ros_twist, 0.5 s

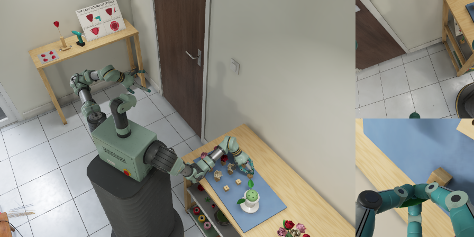R 484 -518 84, 1 -68 -73, 56 61 -56, 3, tips 0 -9 146, 7 4 146, -10 6 147. L 419 223 493, 65 -33 -69, -33 -94 13, 142, tips 0 82 147, 71 -41 147, -71 -41 147. Base. Camera -583 -760 1708, 54 39 -74, 56 -83 -4

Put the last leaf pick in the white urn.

right_twist: {linear: {x: -0.002, y: 0.000, z: -0.001}, angular: {x: -0.21, y: -0.02, z: 0.58}}
right_gripper: {position: 0.000}
right_thumb: {thumb_x: 0.000, thumb_y: 0.000, thumb_z: 0.000}
right_index: {index_x: -0.001, index_y: 0.003, index_z: 0.000}
right_middle: {middle_x: 0.000, middle_y: -0.002, middle_z: -0.001}
left_twist: {linear: {x: 0.000, y: 0.000, z: 0.000}, angular: {x: 0.00, y: 0.00, z: 0.00}}
left_gripper: {position: 0.142}
left_thumb: {thumb_x: 0.000, thumb_y: 0.000, thumb_z: 0.000}
left_index: {index_x: 0.000, index_y: 0.000, index_z: 0.000}
left_middle: {middle_x: 0.000, middle_y: 0.000, middle_z: 0.000}
cmd_vel: {linear: {x: 0.000, y: 0.000}, angular: {z: 0.000}}
